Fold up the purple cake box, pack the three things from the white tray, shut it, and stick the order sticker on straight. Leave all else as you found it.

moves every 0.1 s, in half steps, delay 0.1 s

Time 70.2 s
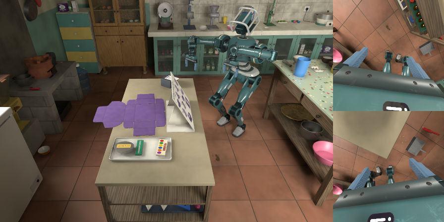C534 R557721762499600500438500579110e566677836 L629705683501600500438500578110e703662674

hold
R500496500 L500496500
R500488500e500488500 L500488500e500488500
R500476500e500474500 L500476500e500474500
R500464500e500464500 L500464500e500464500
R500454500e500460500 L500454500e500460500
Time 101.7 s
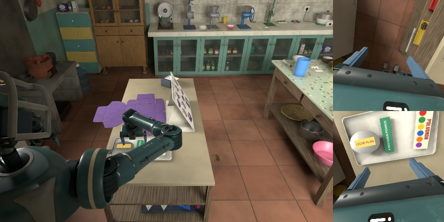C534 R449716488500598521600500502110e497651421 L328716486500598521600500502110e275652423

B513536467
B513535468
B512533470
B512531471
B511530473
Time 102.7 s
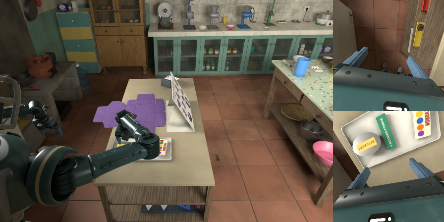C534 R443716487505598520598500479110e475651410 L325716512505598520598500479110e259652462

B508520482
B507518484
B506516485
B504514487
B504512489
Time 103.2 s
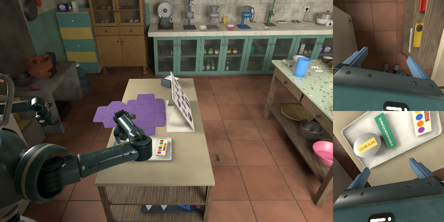C534 R442716487506598520596500473110e468651408 L325716519506598520596500473110e256652474

B503509492
B503507494
B502505496
B501503497
hold
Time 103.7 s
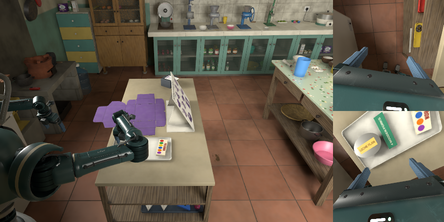C534 R441716487507598520595500470110e465651407 L326716523507598520595500470110e255652480

B501501499
B502503498
B503505496
B504507494
B505508493
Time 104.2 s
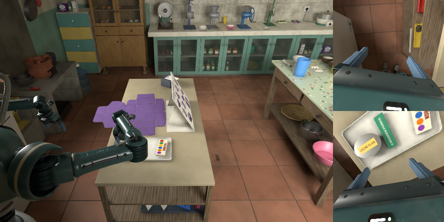C534 R441716487507598520595500469110e464651408 L326716524507598520595500469110e255652482

B506509492
B507511491
B508513489
B509515488
B510516487
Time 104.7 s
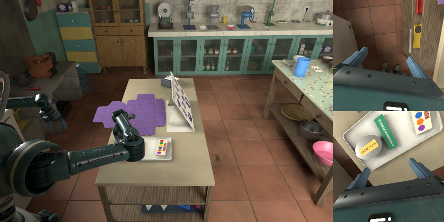C534 R440716488507598519594500466110e461651408 L327716530507598519594500466110e254652490

B511517486
B512518485
B513520483
B513522482
B514523481
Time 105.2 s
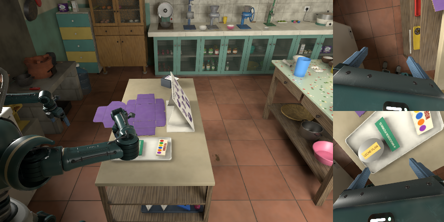C534 R439716492508598519592500461110e455651411 L328716539508598519592500461110e253652503

B516524480
B517525478
B517527477
B518528476
B519529476
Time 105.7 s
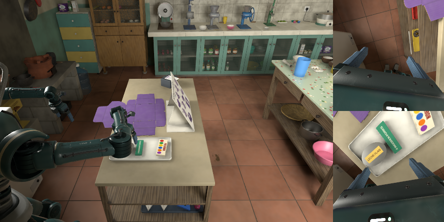C534 R438716496510598518588500453110e448651414 L331716552510598518588500453110e253652522

B520530475
B520531474
B521532473
B521533472
B522534471
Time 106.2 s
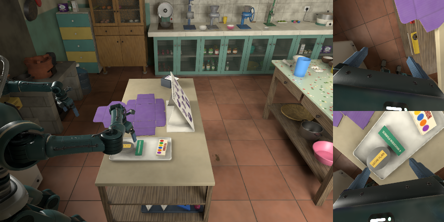C534 R436716502512598517584500445110e439651419 L336716568512598517583500445110e256652546

B522534471
B523535470
B524536470
B525538469
B525538468
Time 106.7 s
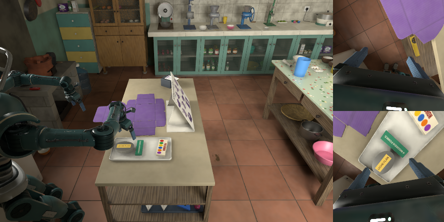C534 R436716508514598516577500436110e429651426 L343716585514598516577500436110e262652573

B524538468
B525538468
B525538468
B526539467
B526540466
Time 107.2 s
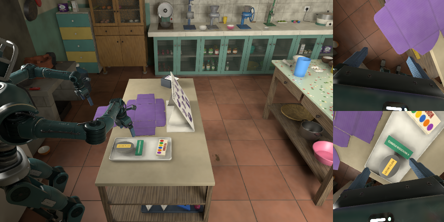C534 R436716515515598514569500428110e419651434 L353716601515598514569500428110e271652601

B526539467
B526539467
B526539466
B526540465
B527541466
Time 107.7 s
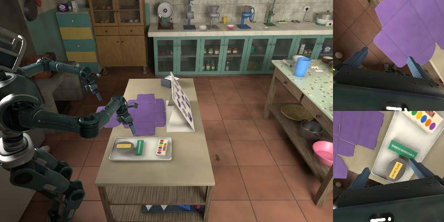C534 R437716522517598512558500419110e410651444 L367716620517598512558500419110e285652628

B527541466
B526539467
B525539467
B525539467
B525538468
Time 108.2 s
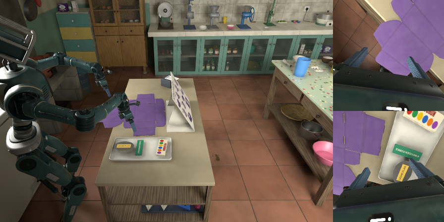C534 R440716530518598510547500412110e402651456 L383716636518598510547500412110e302652655

B526538468
B525538468
B524537468
B524536469
B524536470
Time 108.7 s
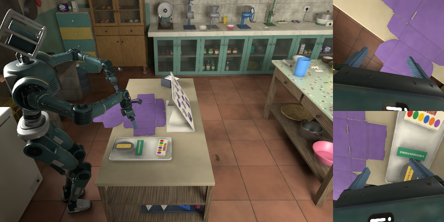C534 R442716536520598507536500407110e396651468 L399716649519598507536500407110e321652677

B523536470
B523535470
B522534471
B521533472
B520532474
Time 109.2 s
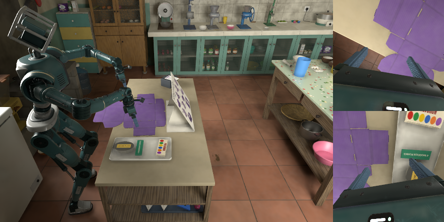C534 R446716542520598505525500403110e392651479 L416716658520598505525500403110e342652696

B521531474
B520530475
B519529476
B517527477
B517526477
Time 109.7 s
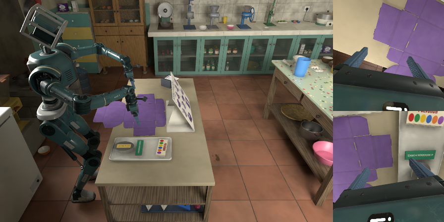C534 R449716547521598503515500401110e389651489 L431716666520598503515500401110e361652710

B516525478
B515524480
B514523482
B514522482
B513520483
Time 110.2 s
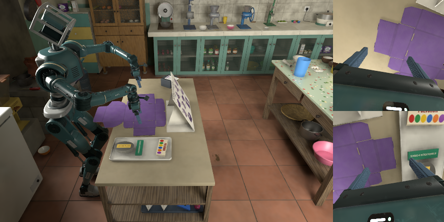C534 R452716550521598501507500400110e388651498 L443716670521598501507500400110e377652720

B512519484
B511517486
B510515487
B509514488
B508513490
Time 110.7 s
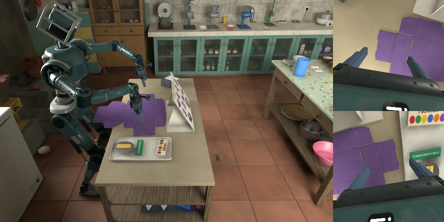C534 R455716552521598500502500400110e388651504 L453716673521598500501500400110e390652726

B507511491
B505509492
B504508493
B504506495
B503504497
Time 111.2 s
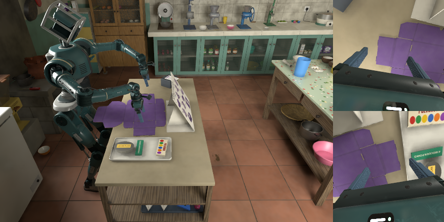C534 R456716553521598499498500400110e387651507 L458716674521598499498500400110e397652730

B502503498
hold
hold
hold
R502546498501498494492 L490546500499496494496
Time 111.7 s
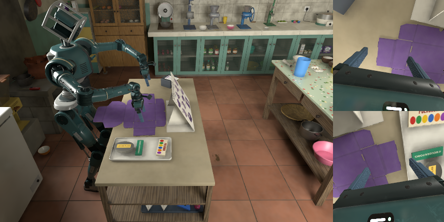C534 R457716554521598499497500400110e387651508 L460716674521598499497500400110e399652731

R504590499502494488500 L480590500496494487500
R504608499503492486500 L475608501497494485500
R506600499505494485500 L477602502497492485500
R502584498505494487500e495534505 L480584500496494489500
R502562500502496490500 L486560499498496491500
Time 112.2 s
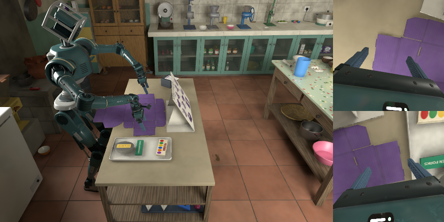C534 R458737554530595503502502400102e385661509 L455737674531595498503497400106e395662732

R502542500501498494500 L494542501e499514496
R500530500500500498495 L498532500500500498495
R500522502500500500500 L500520498500500500500
R499522506500500502486 L499516496500500500484
R498522508500500502500 L500516488
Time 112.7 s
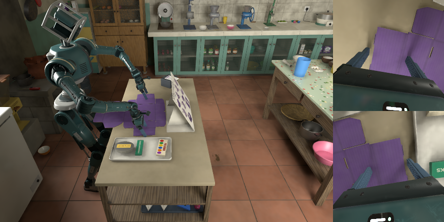C534 R458746554535594505504503400098e385665510 L453748674535594498504497400101e394667731

R496522507 L499516485
L500516488
R496522509497498504495 L500514488501500504496
R496514509483498503500 L500506488516500503500
R496508509465498501500 L500500490532500504493
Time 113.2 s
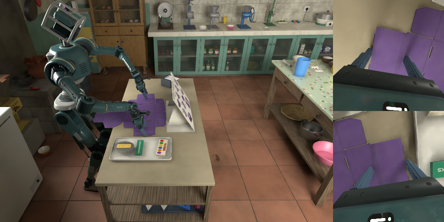C534 R458746554535593504504503400089e385665510 L453748674535594499504497400088e394667731

R496502509457498502500 L500496490540500504500
R498502510457498502489 L499494485542502504493
R498502510457498502500 L499494485542502504500
R496502518457498502493e544502558 L500496482540502504492e541500427
R496502518459498502500e543500562 L500496482540502504500
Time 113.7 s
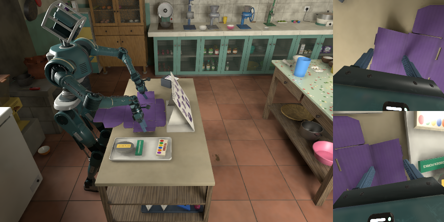C534 R459743554536588470503467406080e394665519 L453744673533589533505533406080e404667718

R496504522461496502493e536510562 L501498476538502504494
R498504522461496500500e532516566 L501498476538502504500
R494506529465498501500 L501498476534504505500
R484510538481500502500 L498504491518506504500
R470514549497502504500 L497508514502508502500
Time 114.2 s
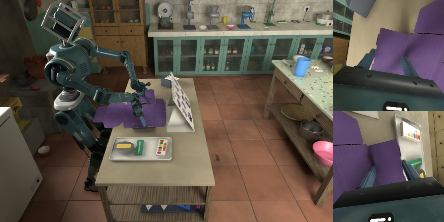C534 R458739556537569438501432426071e403666535 L453740671531569565505567426070e412668698

R457516563505504503500 L493510533495510503500
R452520568507508504500 L493510544495510503500
R457518561507508504500 L494510540498510502500
R462514545505506503500 L495508536500508502500
R514502482500498502500 L502500488502496502500
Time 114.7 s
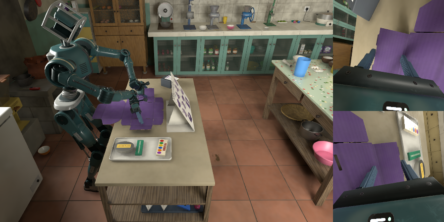C534 R450739568534567433497430428068e405670543 L452740679537569562499567426070e409666707

R525500466498496502500
L503502484502498500500
L500502502
hold
R490506508 L498504510
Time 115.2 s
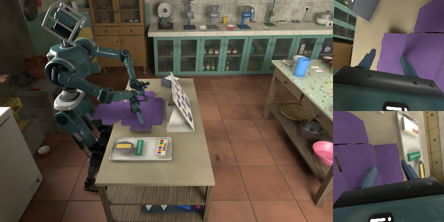C534 R452739566534566434497430429069e405669542 L453740678536569563500568426069e410667705

R473512531504504503500 L494506529502504502500
R465516540505504505500 L493508537502506502500
R476514528 L495510525
R490512510501500504500
hold
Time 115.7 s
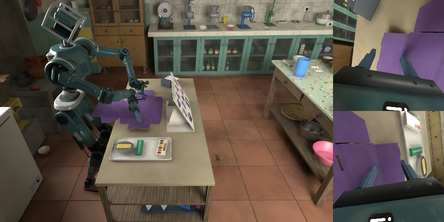C534 R448740571532568434496431428068e405671545 L452740682537569562497568426068e408666710

hold
R516486511516500503538 L481482494487500502538
R539466520532500502500 L459460482471500502500e484468552
R558464526541500498500 L449462469461500502500
R562482527543500498500e498480477 L442480462456500504500
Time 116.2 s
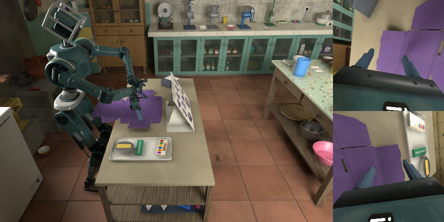C534 R452736574531575442497440420082e405669542 L447737681537576554497559420082e406663716

R565494529545500499500e497488483 L440494462455500503500
R565500531547500497500e495498485 L438500461453500503500
R563502531547500497500e496506491 L439504459453500501500
R563504531545500497500e495512497 L441506460455500501500
R552506525537500497500e498510502 L453506468465500503500
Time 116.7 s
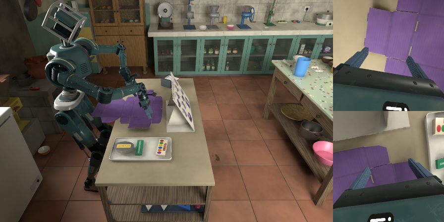C534 R469734582533592478496479402106e404667538 L431734670535592518496520402106e396662731

R537504518527500499500 L466504477473500503500
R518502510515500499500 L482502488485500501500
hold
hold
hold
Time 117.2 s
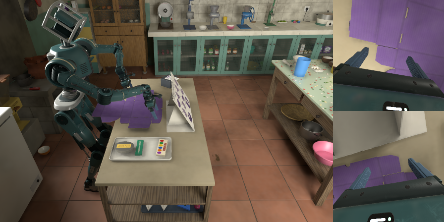C534 R478734586534594498495500400106e404668538 L423735665534594498496500400106e389663737

hold
R500530502502498500500 L498530500498498500500
R501556504504496501500 L495558497496498499500
R503556507506498501500 L494558499496498499500
R501538504504498499500 L496540499496498499500
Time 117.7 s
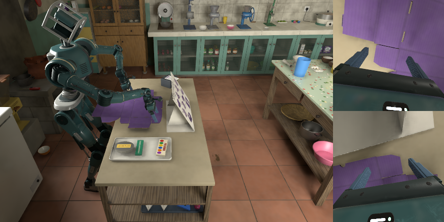C534 R478742586534594500497501400106e403671540 L422743665534594497497498400106e389666736

R500530502 L496530499
R500524500500500500495 L498524498498500500495
R500520502500500500500 L500520498e506504491
R499524504500500500483 L501520494500500502481
R498524508500500502500 L500522490
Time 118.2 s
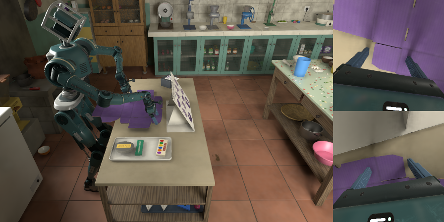C534 R478746587535594503498504400098e402675542 L422747664535593496498496400098e388669736

R499524514 L500522490
L500522490
R498522512495500503497 L500520490502500502494
R498516512481500502500 L502514492516500503500
R498508510467500504494 L501506494534500503491
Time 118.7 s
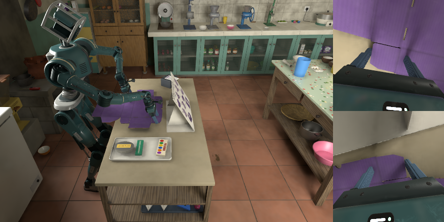C534 R478746587535594500498501400087e403675543 L422747663535594497498498400090e389669734

R498504512458500504500 L502500492545502501500
R495504513456500504493 L502500490545502501492
R495504513456500504500 L502500488543502500500
R495504515458500504492e511494588 L503502486542502502491e546514415
R495504515458500504500 L503502486542502502500
